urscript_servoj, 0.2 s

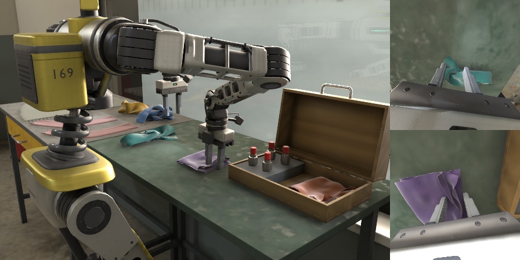R joints 81 25 -112 100 -103 62 -105, 387 -63 774, 0 7 -100, 8 -99 -7, 39. L joints 89 52 -102 104 87 -78 -42, 435 231 882, 0 0 -100, -100 7 0, 40. Torso joints 402. Base. Camera -343 -896 1207, 59 76 -28, 78 -62 -1
servoj([1.4066, 0.4349, -1.9606, 1.7471, -1.7991, 1.0883, -1.8369]) # right
rq_move(165) # right
servoj([1.5605, 0.9069, -1.7747, 1.8202, 1.5124, -1.3631, -0.7256]) # left
rq_move(162) # left
set_torso([0.402])
set_base([0.000, 0.000, 0.0000])

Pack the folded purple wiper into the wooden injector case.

servoj([1.3935, 0.4344, -1.9534, 1.7359, -1.7874, 1.0689, -1.8612]) # right
rq_move(173) # right
servoj([1.5605, 0.9069, -1.7743, 1.8179, 1.5138, -1.3634, -0.7279]) # left
set_base([0.000, 0.000, 0.0003])
